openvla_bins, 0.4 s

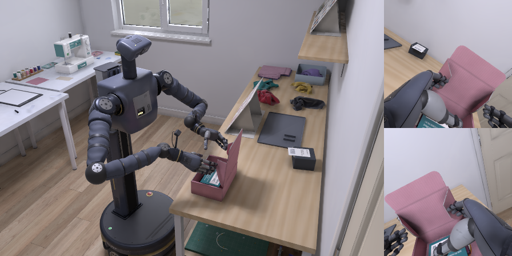R 74 156 1544, 70 14 70, 61 38 -69, 89, tips 15 -6 125, 21 98 126, 4 99 125, -13 99 122, -28 100 105. L 122 95 1646, 14 76 -64, -99 8 -11, 89, tips 15 5 125, 21 -99 125, 4 -99 125, -13 -99 121, -27 -98 106. Base. Camera 1085, -1 -87 -50

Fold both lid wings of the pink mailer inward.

128 128 128 128 128 128 239 128 128 128 128 129 128 128 128 128 128 128 128 128 128 128 128 128 128 128 128 128 236 128 128 128 128 128 128 128 128 128 128 128 128 128 128 128 128 128 128
